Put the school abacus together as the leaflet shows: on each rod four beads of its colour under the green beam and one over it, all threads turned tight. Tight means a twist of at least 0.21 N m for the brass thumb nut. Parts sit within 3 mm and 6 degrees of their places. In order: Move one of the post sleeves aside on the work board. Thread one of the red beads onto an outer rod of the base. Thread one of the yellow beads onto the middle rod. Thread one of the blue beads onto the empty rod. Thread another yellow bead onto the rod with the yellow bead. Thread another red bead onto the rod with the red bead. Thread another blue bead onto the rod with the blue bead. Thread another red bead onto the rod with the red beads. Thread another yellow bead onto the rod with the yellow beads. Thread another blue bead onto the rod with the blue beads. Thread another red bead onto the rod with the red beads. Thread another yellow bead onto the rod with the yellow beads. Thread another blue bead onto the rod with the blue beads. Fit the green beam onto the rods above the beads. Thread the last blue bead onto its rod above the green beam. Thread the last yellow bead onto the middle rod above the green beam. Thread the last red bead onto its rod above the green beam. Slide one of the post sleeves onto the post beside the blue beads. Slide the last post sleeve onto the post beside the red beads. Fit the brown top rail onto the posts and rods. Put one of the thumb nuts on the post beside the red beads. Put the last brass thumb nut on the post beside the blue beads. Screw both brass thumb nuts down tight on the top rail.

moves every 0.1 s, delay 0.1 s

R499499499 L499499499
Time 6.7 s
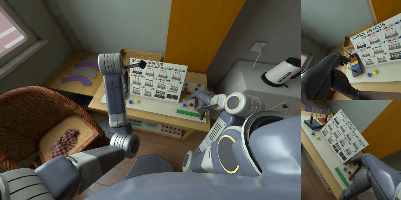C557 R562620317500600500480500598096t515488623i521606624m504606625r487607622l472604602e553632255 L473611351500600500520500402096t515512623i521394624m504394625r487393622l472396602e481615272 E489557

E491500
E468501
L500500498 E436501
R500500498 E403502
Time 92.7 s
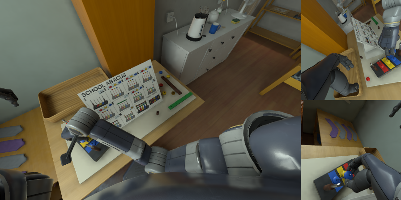C557 R427633282500600500401500512021t515527624i524564626m506564626r490542556l478542551e515621257 L376586297500600500438500421046t515484624i524423625m507423625r490460566l478461560e381568214 E489557

R501534499
R501529500
R502516499
R501504499
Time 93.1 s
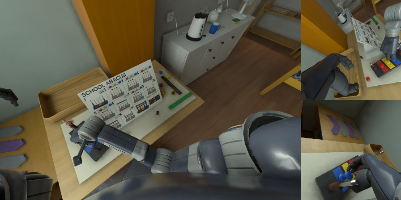C557 R427646282500600500401500512021t515527624i524564626m506564626r490542556l478542551e521624257 L376586297500600500438500421046t515484624i524423625m507423625r490460566l478461560e381568214 E489557

hold
hold
Rt501512497i499494498m500494498r500501500 L502515503500502500500
Rt500504499i500498499m500498499 L502531507500505500500
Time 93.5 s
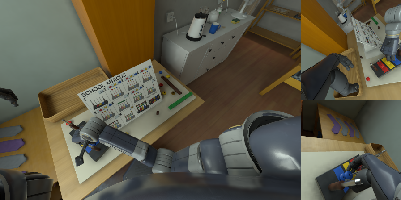C557 R427649282500600500401500512021t515527624i524564626m506564626r490542556l478542551e521624257 L376587297500600500438500421046t515484624i524423625m507423625r490460566l478461560e381568214 E489557

Rt500499500i500501500m500501500r500499500 L502543510500507500500e502521508
R501496500t500498500i500502500m500502500r500499500 L502549512500508500500e503521509
R502482499t500497500i500503500m500503500 L502552512500508500500e504524512
R502467499t500496500i500504500m500504500 L502553512500508501500e504522513
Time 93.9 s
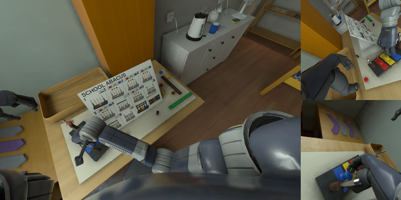C557 R427648282500600500401500512026t515525625i524566626m506566626r490542556l478542551e521624256 L376607302501600500430500429046t515484624i524423625m507423625r490460566l478461560e382576218 E489557

R501455499t500490500i500512500m500511500r500500503l500498504 L503553512501508501500e504522515
R502449500t500492500i499510500r500499503l500499503 L503552512501508500500e505521517
R510453505500501500500t500495500r500499507l501498506 L502552512500508500500e505519520
R520464511500502500500l500500503 L502552513500508501500e505517522
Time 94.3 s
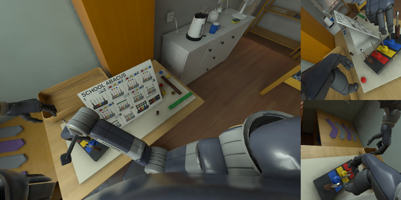C557 R427631282500600500401500512043t515517625i524576626m506576626r490541558l478541553e514620257 L377628307501600500423500436046t515484624i524423625m507423625r490460566l478461560e384586224 E489557

R533485519500503500500l500500503 L502552513500508501500e506516524
R542502524500503500500r500500502l500500502 L502550512501508501500e506514525
R546511526500503499500r500500502 L502543508501506500500e506512521
R547512526500504499500 L502532504500503500500e505509516
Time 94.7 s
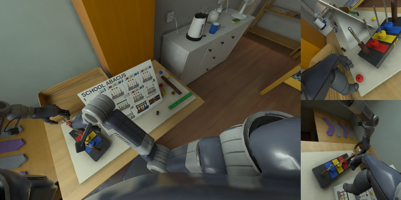C557 R443623291499600500401499517046t515516625i523578626m506578626r490541564l478540558e517622259 L377654313500600500415500448046t515484624i524423625m507423625r490460566l478461560e386593234 E489557

R546512526500504500500r500500502l501500501 L501517501
R546512526500504500500
R546512526500504500500l500499501 L501499499
R546511527500504499500l500499501
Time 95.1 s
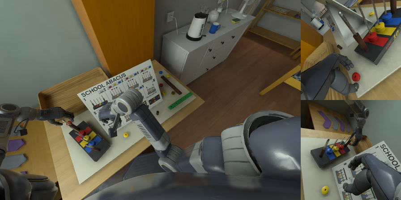C557 R462629303499600500403499523046t515516625i523578626m506578626r490541566l479540559e529627260 L377660314501600500414500449046t515484624i524423625m507423625r490460566l478461560e388595239 E489557

R546511527500504499500
R546512527500503500500
R546512526500503500500e513503497
R547511526500504500500
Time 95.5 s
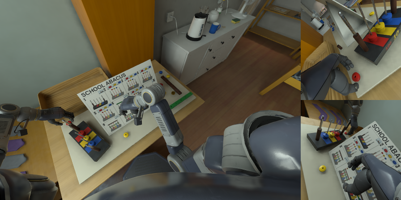C557 R480633314500600500404500527046t515516625i523578626m506578626r490541566l479539560e539630260 L377660314500600500414500449046t515484624i524423625m507423625r490460566l478461560e388595238 E489557

R546511526500504500500
R546512527500504499500
R546512527500504499500
R546512527500504500500
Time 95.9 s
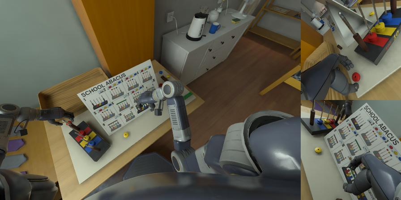C557 R502639327500600500406500534046t515516625i523578626m506578626r490541566l479539560e542631260 L377660314500600500414500449046t515484624i524423625m507423625r490460566l478461560e388595238 E489557

R546511527500504500500
R546511526500504500500
R546512526501504499500
R545512527501504499500e490493525
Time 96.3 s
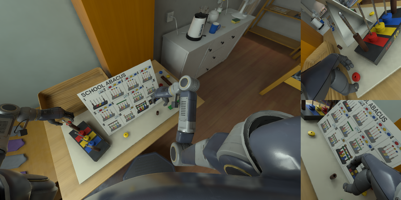C557 R520644338499600499408500539046t515516625i523578626m506578626r490541566l479539560e541630266 L377661314500600500414500449046t515484624i524423625m507423625r490460566l478461560e388595238 E489557

R543512530500505500500
R539513533500506500500
R531514538500505499500
R518515542501503499500
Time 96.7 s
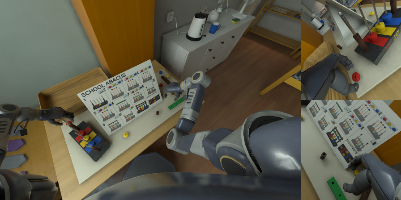C557 R540650353499600499411500546046t515516625i523578626m506578626r490541566l479539560e538627278 L377661314500600500414500449046t515484624i524423625m507423625r490460566l478461560e388595238 E489557

R495513541
R475511536501502500500
R471513527
R478516517
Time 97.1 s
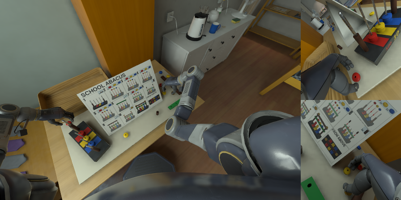C557 R536656370499600499413500549046t515516625i523578626m506578626r490541566l479539560e536621290 L377661314500600500414500449046t515484624i524423625m507423625r490460566l478461560e387595238 E489557

R488511508
hold
hold
hold
